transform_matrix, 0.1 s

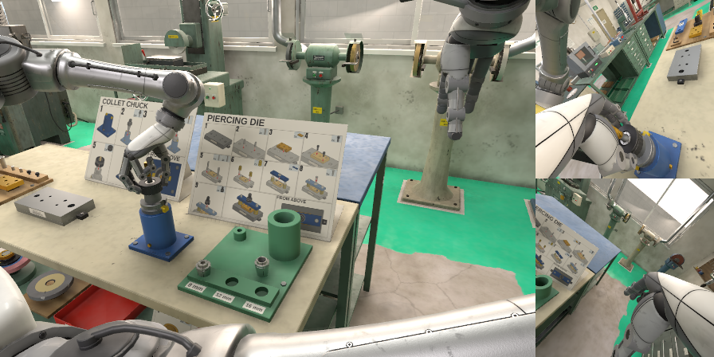R 545 -441 1250, 0 0 -100, 100 0 0, 104, tips 9 -10 133, 25 112 135, 7 113 135, -11 113 131. L 564 156 1027, -1 0 -100, 78 -62 0, 44, tips 13 -20 134, 26 -80 136, 7 -80 136, -11 -46 60. Base. Camera -2 -413 1400, 81 38 -44, 41 -91 -3
right matrix: -0.001 1.000 -0.003 0.545 1.000 0.001 0.002 -0.441 0.002 -0.003 -1.000 1.250; gripper: 0.104; thumb: 0.009 -0.010 0.133; index: 0.025 0.112 0.135; middle: 0.007 0.113 0.135; ring: -0.011 0.113 0.131
left matrix: 0.622 0.783 -0.007 0.564 0.783 -0.622 -0.004 0.156 -0.008 -0.003 -1.000 1.027; gripper: 0.044; thumb: 0.013 -0.020 0.134; index: 0.026 -0.080 0.136; middle: 0.007 -0.080 0.136; ring: -0.011 -0.046 0.060
base: 0.000 0.000 0.000

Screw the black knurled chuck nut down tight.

right matrix: -0.001 1.000 -0.002 0.545 1.000 0.001 0.001 -0.441 0.001 -0.002 -1.000 1.250
left matrix: 0.558 0.830 0.002 0.564 0.830 -0.558 0.003 0.155 0.004 0.000 -1.000 1.027; gripper: 0.045; thumb: 0.014 -0.019 0.134; index: 0.026 -0.081 0.136; middle: 0.007 -0.081 0.136; ring: -0.012 -0.046 0.061
